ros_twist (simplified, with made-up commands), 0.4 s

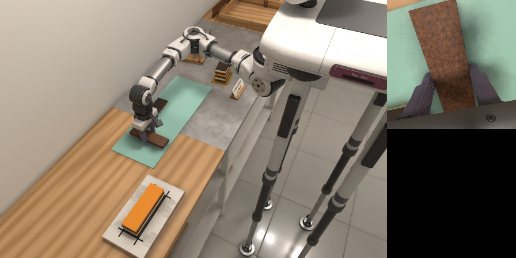R 622 279 31, 0 0 -100, 2 100 0, 48. Base. Camera 46 905 984, 33 -58 -74, -88 -47 -2

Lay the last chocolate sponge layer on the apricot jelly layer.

twist: {linear: {x: -0.049, y: 0.075, z: 0.169}, angular: {x: 0.00, y: 0.00, z: -0.41}}
gripper: {position: 0.047}
cmd_vel: {linear: {x: 0.000, y: 0.000}, angular: {z: 0.000}}
